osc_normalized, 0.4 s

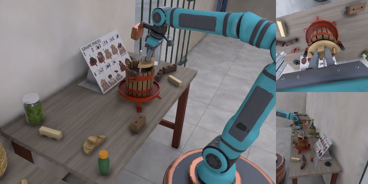R 533 42 265, 23 8 -97, -33 94 0, 21. Camera -298 899 837, 61 -58 -55, -67 -74 4

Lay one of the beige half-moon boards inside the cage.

[0.021, 0.010, -0.061, 0.003, 0.005, -0.006, 1.00]
